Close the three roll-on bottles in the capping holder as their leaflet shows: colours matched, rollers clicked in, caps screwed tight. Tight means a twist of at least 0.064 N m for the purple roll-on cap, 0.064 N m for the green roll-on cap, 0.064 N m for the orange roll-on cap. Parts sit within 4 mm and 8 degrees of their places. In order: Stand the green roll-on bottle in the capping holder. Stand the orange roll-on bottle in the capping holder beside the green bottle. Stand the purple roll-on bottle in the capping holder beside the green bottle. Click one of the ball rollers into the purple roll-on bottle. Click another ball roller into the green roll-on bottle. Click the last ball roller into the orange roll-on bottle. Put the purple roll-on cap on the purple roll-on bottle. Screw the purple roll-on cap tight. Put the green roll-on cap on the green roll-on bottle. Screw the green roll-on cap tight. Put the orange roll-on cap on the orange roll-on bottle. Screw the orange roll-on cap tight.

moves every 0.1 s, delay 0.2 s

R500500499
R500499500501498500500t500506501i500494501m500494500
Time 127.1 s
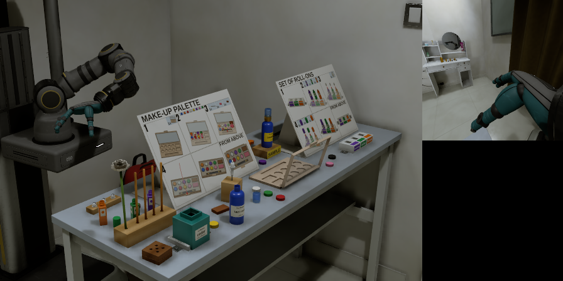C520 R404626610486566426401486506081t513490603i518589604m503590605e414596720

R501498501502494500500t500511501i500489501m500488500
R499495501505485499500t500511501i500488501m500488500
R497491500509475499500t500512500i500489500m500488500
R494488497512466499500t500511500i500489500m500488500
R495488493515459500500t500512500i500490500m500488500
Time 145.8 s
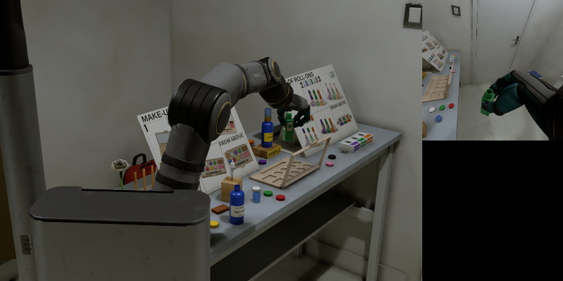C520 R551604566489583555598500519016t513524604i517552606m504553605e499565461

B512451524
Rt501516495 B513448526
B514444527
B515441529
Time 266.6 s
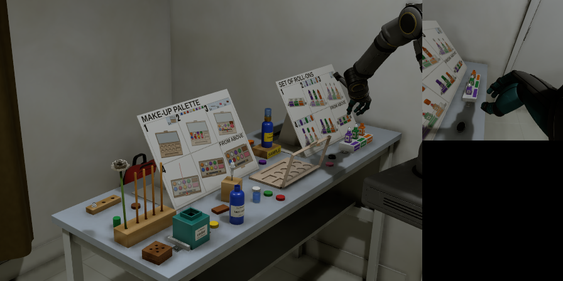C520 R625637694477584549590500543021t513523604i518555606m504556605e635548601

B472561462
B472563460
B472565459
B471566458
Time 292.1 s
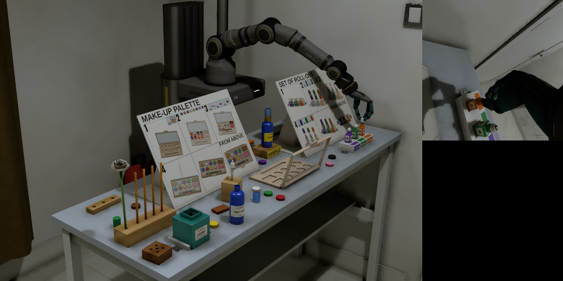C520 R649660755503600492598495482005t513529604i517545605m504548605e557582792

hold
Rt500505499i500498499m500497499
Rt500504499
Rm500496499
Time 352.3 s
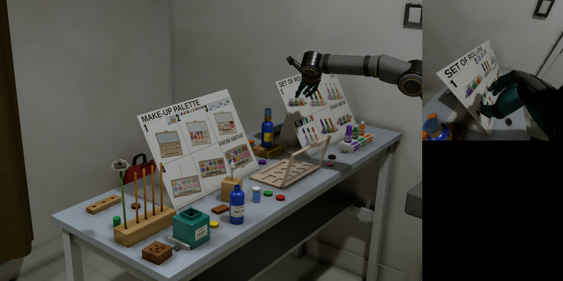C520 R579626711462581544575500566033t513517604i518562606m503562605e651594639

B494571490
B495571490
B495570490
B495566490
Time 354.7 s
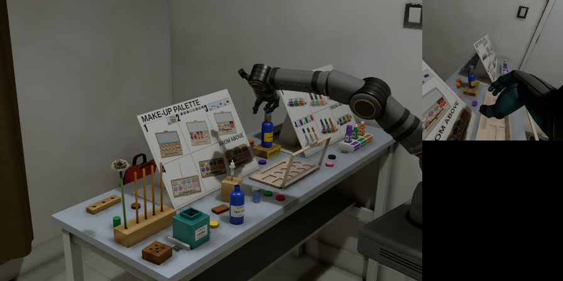C520 R540626663467581548582500557033t513517604i518562606m503562605e603594583

B490550477
R501499500 B490555475
B490559474
B489562473
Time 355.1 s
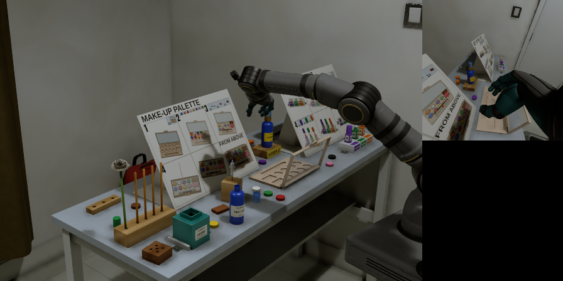C520 R535626655470581550585500552033t513517604i518562606m503562605e593594572

B488565471
B487568470
B487571468
B487573467
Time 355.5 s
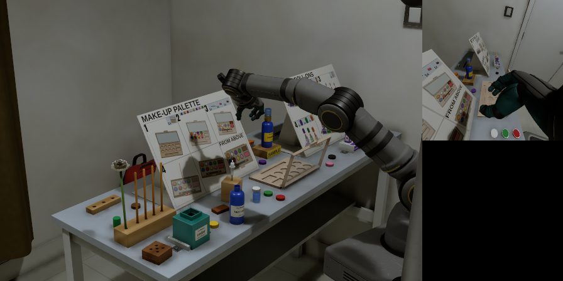C520 R525626643474581552590500544033t513517604i518562606m503562605e574594554

B487575466
B487577466
B486578466
B486579465
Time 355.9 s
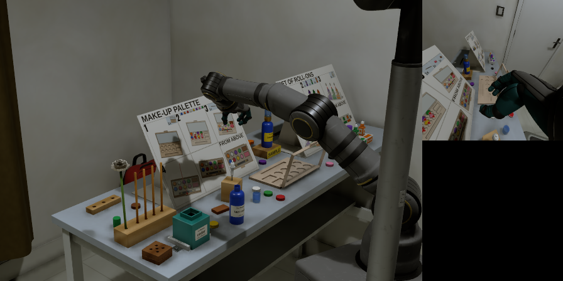C520 R516626633479581554593500537033t513517604i518562606m503562605e560594542

B486579465
B486580464
B486579465
B486579465
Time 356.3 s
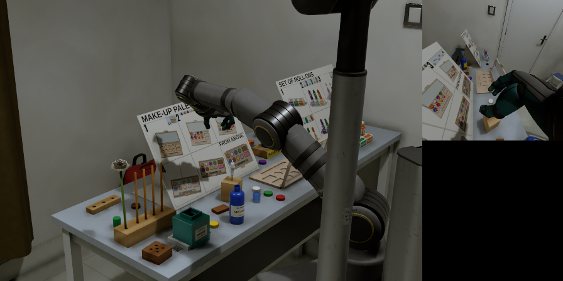C520 R503626622484581556596500528033t513517604i518562606m503562605e538594527

R501500501 B487578466
B487576466
B487574467
B487572467
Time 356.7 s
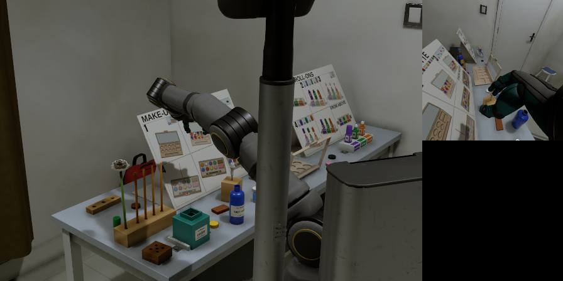C520 R489626612490581557598500518033t513517604i518562606m503562605e514594515

B487570469
B488567470
B488564472
B489561473
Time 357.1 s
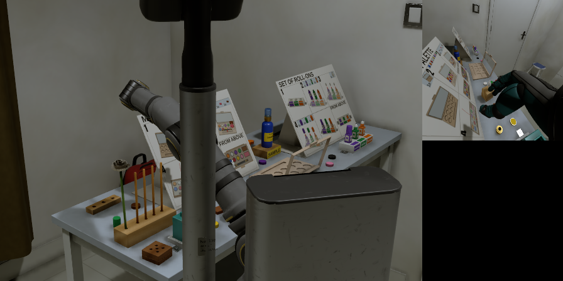C520 R476626605495581558600500509033t513517604i518562606m503562605e492594505

B490557475
B491553476
B491548478
B491544480
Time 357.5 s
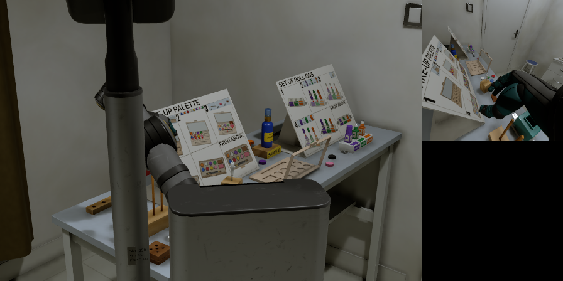C520 R464626600499581558600500502033t513517604i518562606m503562605e472594499

B492539483
B493535485
B495529487
B496524489
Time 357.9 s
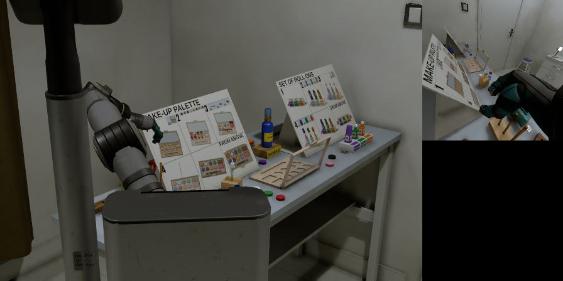C520 R455626596503581558600500496033t513517604i518562606m503562605e455594494

B496519491
B497514494
B498508496
hold
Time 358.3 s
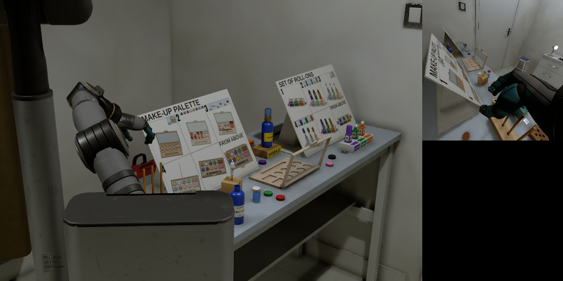C520 R451626595504581558600499493033t513517604i518562606m503562605e448594493

hold
hold
hold
R498505499499499500500
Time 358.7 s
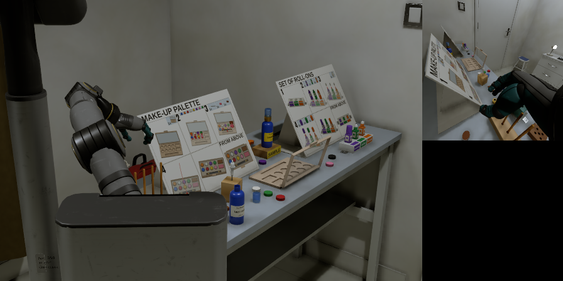C520 R451626595505581558600500493033t513517604i518562606m503562605e447594493

R496512497497497500500
R489525495493494501500
R482537493488491501500
R475549491482485500500
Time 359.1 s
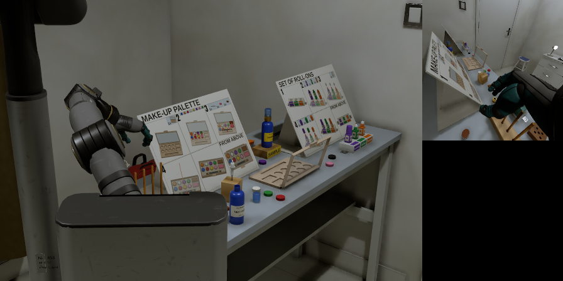C520 R450628594504582557600499494033t513517604i518562606m503562605e447594493

R472558487475479498500
R474563483471473496500
R477564479468469494500
R483561476470470493500
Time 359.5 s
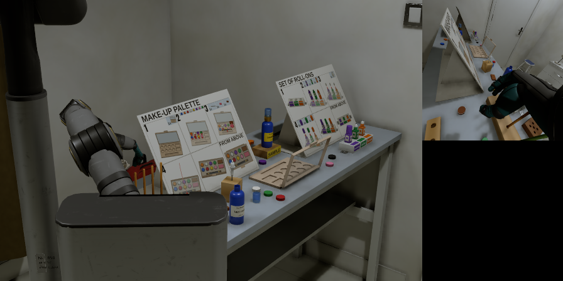C520 R442644591497592539599499511033t513517604i518562606m503562605e446595493

R488555476474473492500
R494542480482481494500
R498530486489488496500
R500516492495494498500
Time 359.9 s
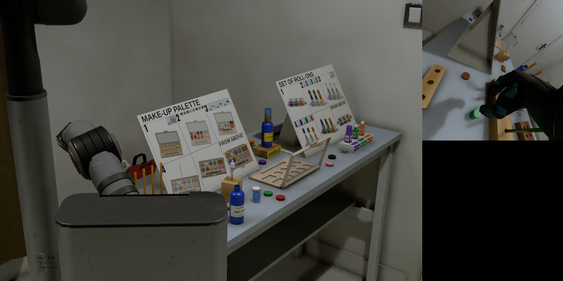C520 R436663582498600507591499542033t513517604i518562606m503562605e445598495

hold
R500502499499499500500
hold
R501500500
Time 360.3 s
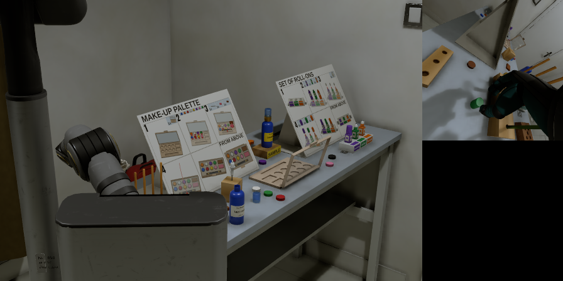C520 R436669579500600500587500549033t513517604i518562606m503562605e444598495

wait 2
R501504500t500501500i500497499m500499500
R501511500t500506500i500494499m500498500
R501520500t500501500i500498500m500499500
R501526500t500506499i500497499m500498499
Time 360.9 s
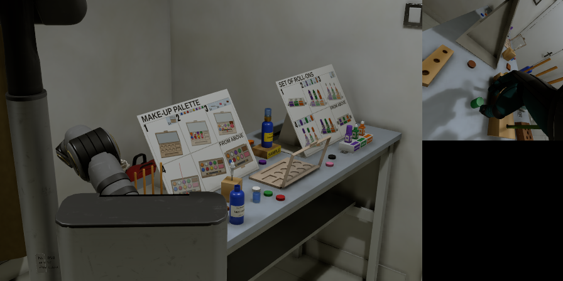C520 R436670579500600500587500549032t513517604i518561605m503562605e444599495

R501525500t500498500i500502500m500499500
R501520500m500500501
R501512500i500503501m500501501
hold
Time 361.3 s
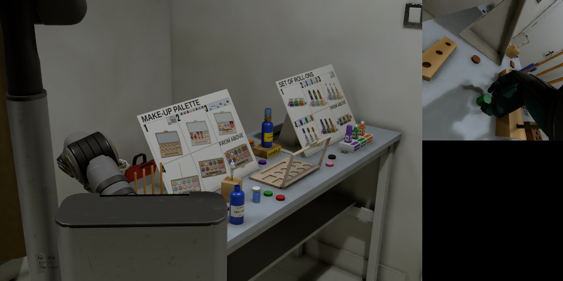C520 R436678579500600500587500549028t513519604i518559605m503560605e443602497

hold
Rt500502501i500497500m500496500
Rt500504501i500494500m500494500
Rm500494500
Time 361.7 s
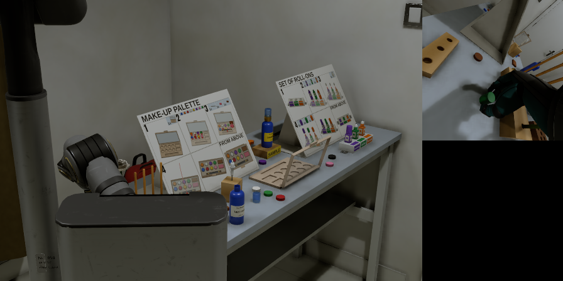C520 R436680579500600500587500549030t513518604i518561606m503561606e443602497

Rt500506500i500494500m500494500
Rt500506500i500494500m500494500
Rt500505500i500494500m500494500
Rt500501499i500499499
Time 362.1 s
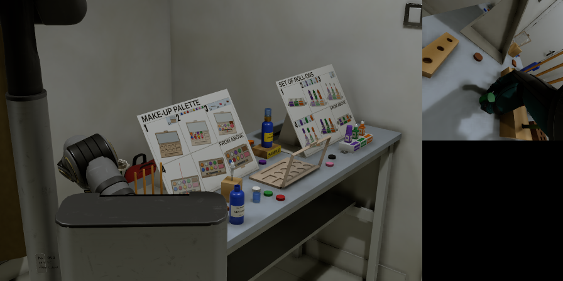C520 R436680579500600500587500549018t513523605i518554606m503553606e443602497

Rt500509497i500495498m500497498
Rt501517494i499491496m500496497
Rt502522493i499488496m501494497
Rt502520493m501493497
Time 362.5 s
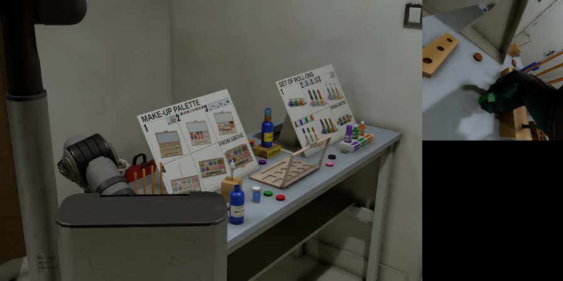C520 R436680579500600500587500549015t513524605i518552605m503551606e443602497

Ri500487496
hold
hold
hold
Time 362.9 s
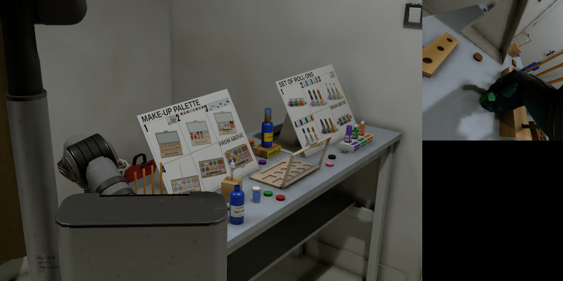C520 R436680579500600500587500549013t513526604i519552606m504551606e443602497

hold
hold
R500499500
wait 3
R500494500
R499488501501498501500
R491478507503491502500
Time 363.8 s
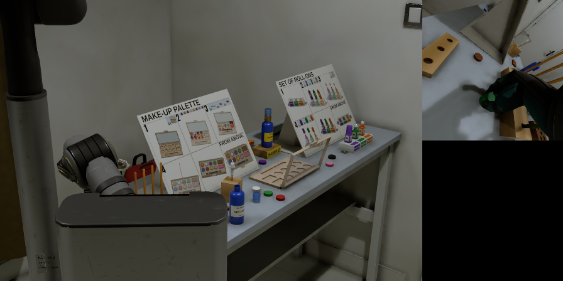C520 R436679579500600500587500549013t513526604i519551606m504551606e443602497

R482470514505481504500
R473461526508470507500
R471453534510461510500
R476447539511456514500
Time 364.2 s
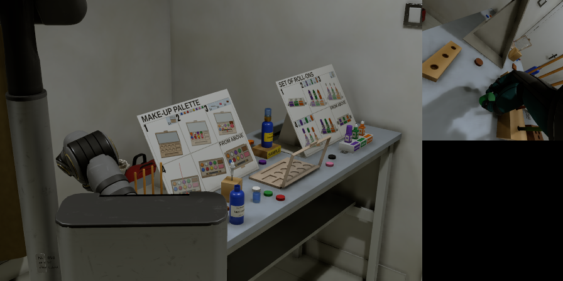C520 R432673582497600503581501559013t513526604i519551606m504551606e444598495

R484443537511455517500
R493442530511459518500
R500442520510463519500
R504443507508468520500
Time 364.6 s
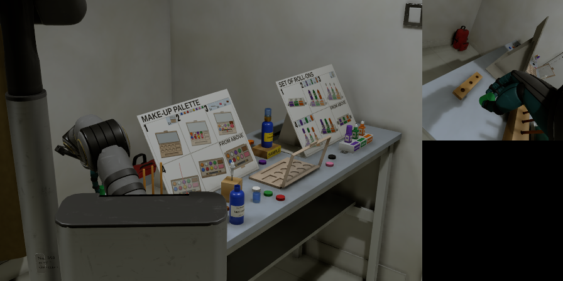C520 R424657593480598508546503589013t513526604i519551606m504551606e455591495

R507443495506471521500
R510445482504474521500
R512448474502478520500t503518494i498487495
R514460474501483516500
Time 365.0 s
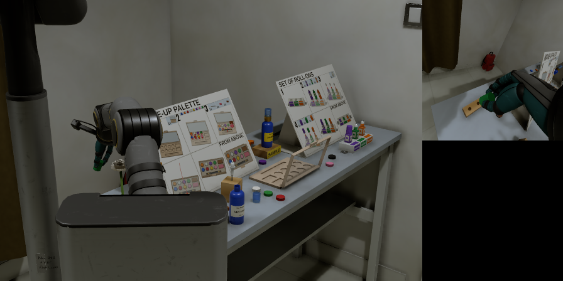C520 R423642596460592505516501599013t513526604i519551606m504551606e468586495

R514472481500488511500
R511485489
hold
R503498498
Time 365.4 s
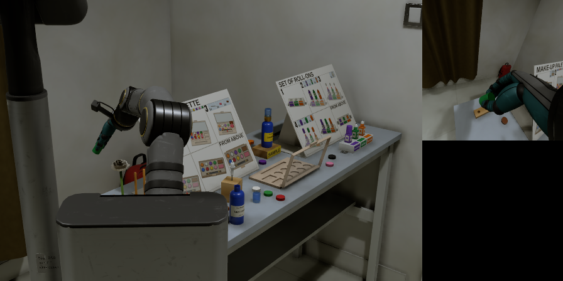C520 R427627588444583497494500600013t514526604i518552606m504551606e482581489

R501500499500499501500
R501500500
hold
hold
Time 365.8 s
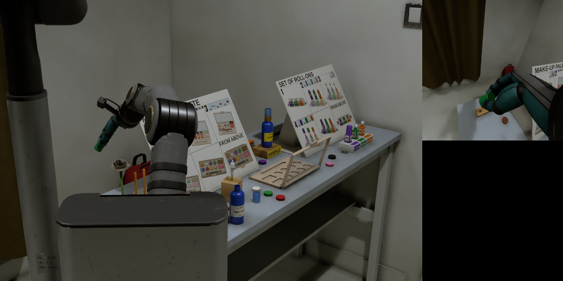C520 R428626587442582495492500600013t514526604i518552606m504551606e483580489

hold
hold
B501497501
B502493503
B503488504
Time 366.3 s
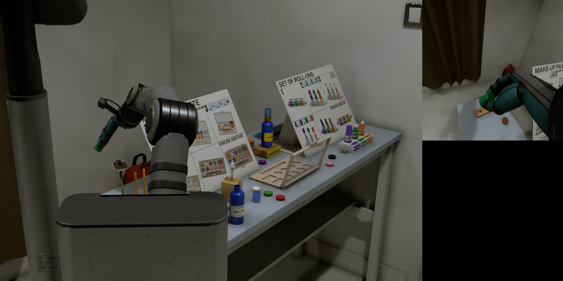C520 R428626587442581495492500600013t514526604i518552606m504551606e483581489

Rt500519494 B504484506
B505480507
B506477509
B507473510
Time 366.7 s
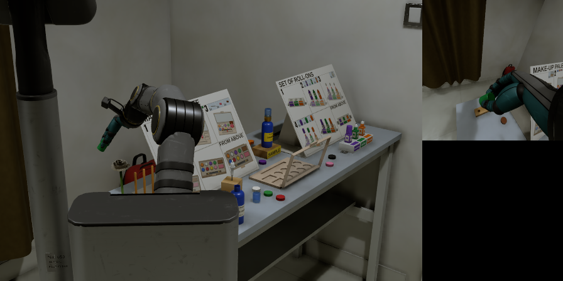C520 R431626587442582495491500600013t514525604i518551606m504551606e487581490

B509469512
B510465513
B511461514
B511458515
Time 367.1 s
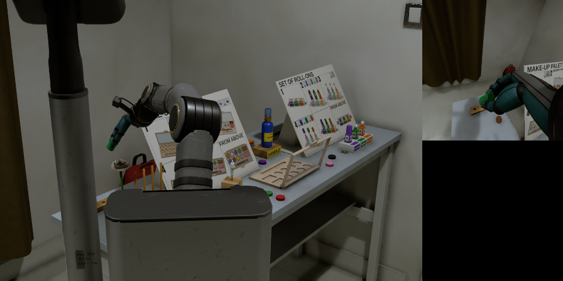C520 R438626590443582493487500599013t513525605i518551605m504551606e499581495

B512455517
B513451518
B515448519
B516445520
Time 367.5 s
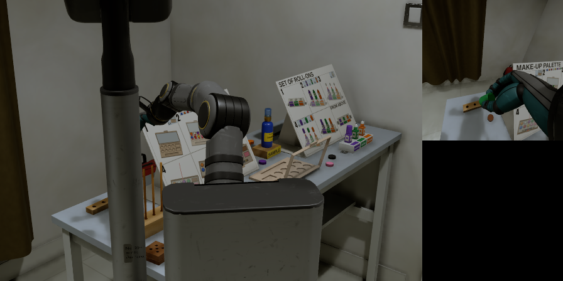C520 R447626593443582491484500599013t513525605i518551605m504551606e510581500

B516442522
B517439523
B518437524
B518435524
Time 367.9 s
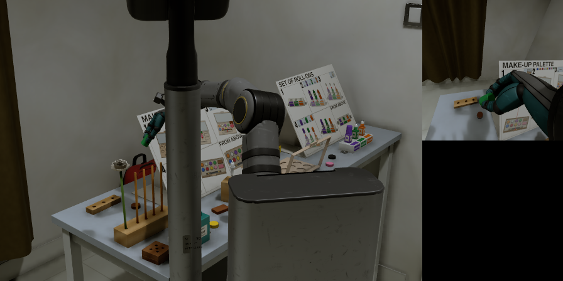C520 R460626598443582487478500598013t513525605i518551605m504551606e528581509

B519433525
B520431526
B521429527
B520427527
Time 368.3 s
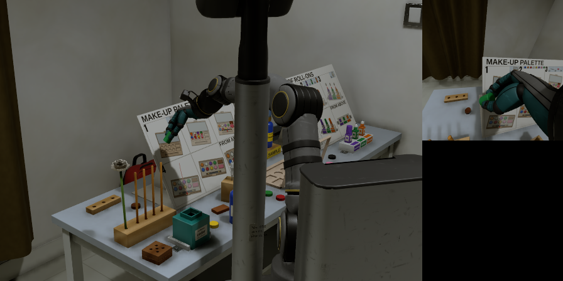C520 R477626606445581483471500596013t513525605i518551605m504551606e554580524

B521425527
B521424528
B522423529
B522422529
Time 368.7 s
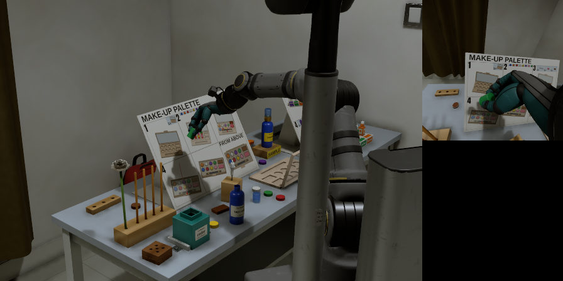C520 R491626614446582479464500593013t513525605i518551605m504551606e571581536

B523422529
B523421529
B523421530
B523421530
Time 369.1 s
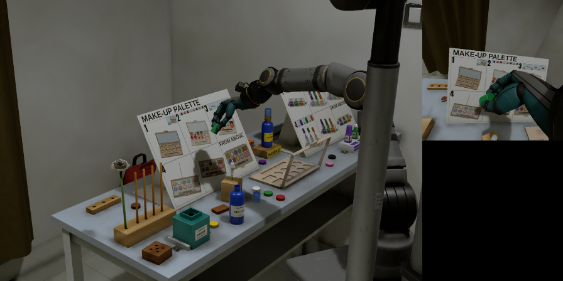C520 R508626625448581475457500590013t513525605i518551605m504551606e594581553

B523422529
B522422529
B522422529
B522423529
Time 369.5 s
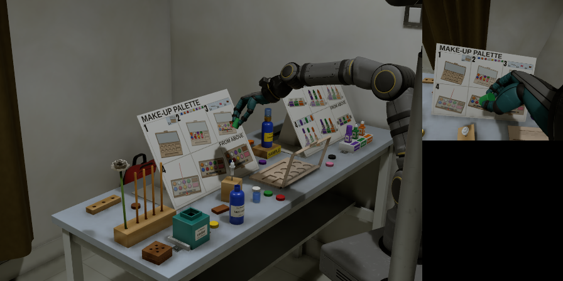C520 R525626640450581470449500586013t513525605i518551605m504551606e620581579

B522424528
B521425528
Rt502519493 B521427527
B520429527
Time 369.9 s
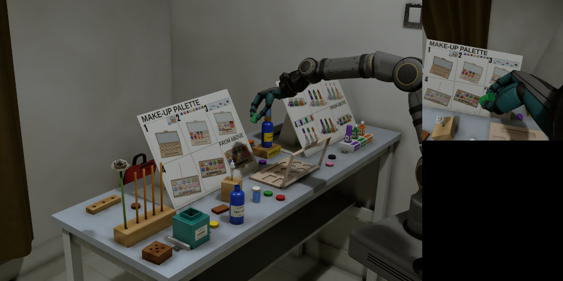C520 R539626653453581466442500581013t513525605i518551605m504551606e639581600

B520430526
B519432525
B519434524
B518437524
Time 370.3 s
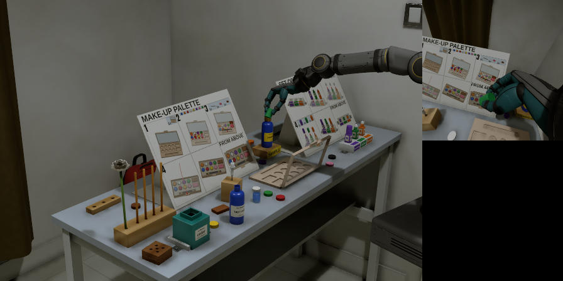C520 R550626665455581463436500577013t513525605i518551605m504551606e651581616

B517439523
B516442521
B515445520
B515448519
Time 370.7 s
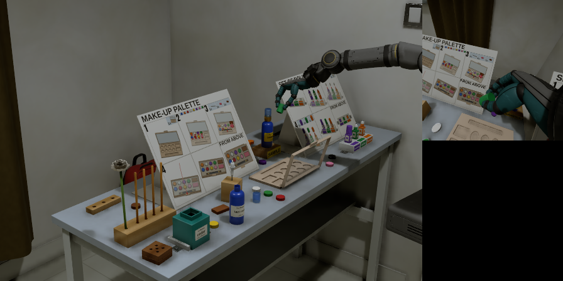C520 R560626678458581460431500573013t513525604i518551605m504551606e664581636

B514451519
B513454517
B511458516
B510462514
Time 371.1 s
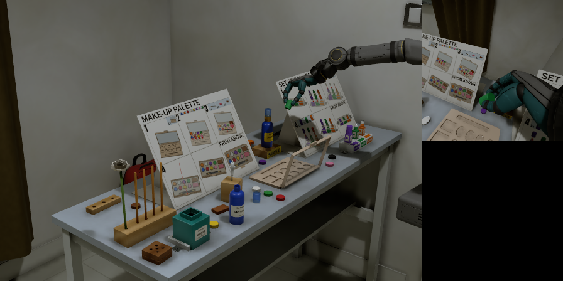C520 R568626691460581458427500568013t513525604i518551605m504551606e676581657

B509465513
B509468512
B508472511
B507476509
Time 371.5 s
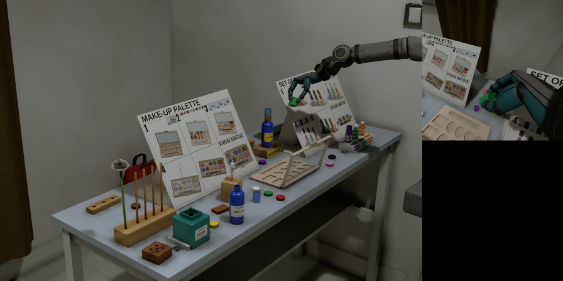C520 R573626698462581456425500566013t513525604i518551605m504551606e681581666

B505480507
B504484506
B503488504
B502493503
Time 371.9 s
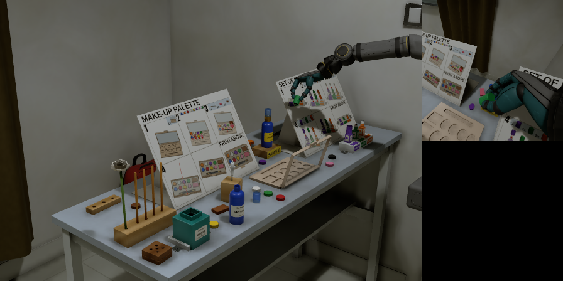C520 R576626704463581455423500564013t513525604i518551605m504551606e685581676

B501497501
hold
hold
hold
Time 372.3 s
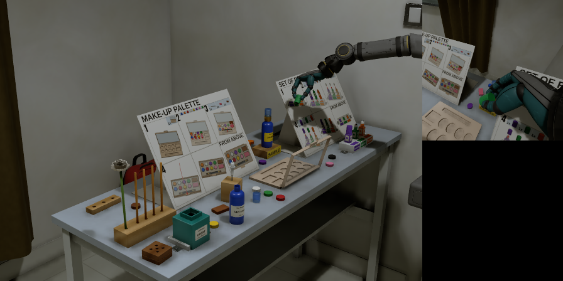C520 R577626705463581455422500563013t513525604i518551605m504551606e686581677

R504499505500497500500
R509499510501493499500
R519503520501485499500
R530508527502477499500
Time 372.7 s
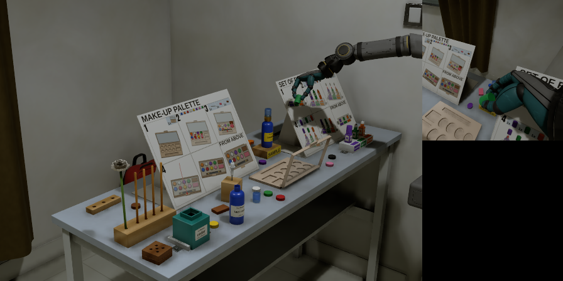C520 R578626706464582455422500562013t513525604i518551605m504551606e686581677

R542516533502467499500
R550522536503459499500
R553527536504454499500
R554529535506451499500
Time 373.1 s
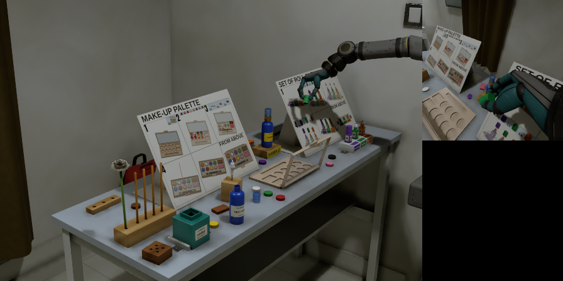C520 R589630715481584448406500535013t513525604i518551605m504551606e688587689

R553530532509450500500
R552530529511450501500
R551530527513450503500
R551528525514450505500
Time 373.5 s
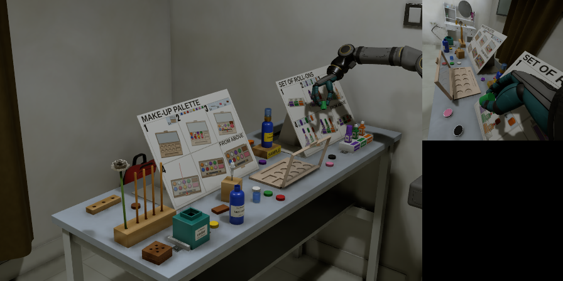C520 R605638725505587451401499489013t513525604i518551605m504551606e686598699

R551527524515451507500
R550524522515452510500
R550522522514453513500
R549519521513454515500
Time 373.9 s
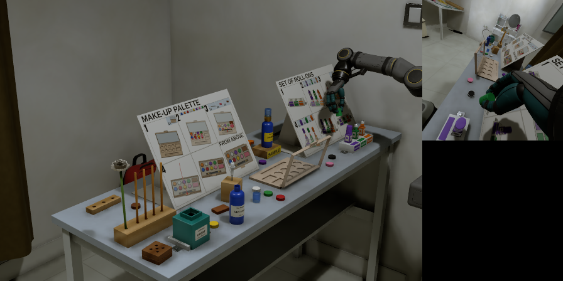C520 R621647734519594473420499440013t513525604i518551605m504551606e680612704

R545516519511458517500
R538513516510462517500
R527509511506470514500
R516506506504479509500
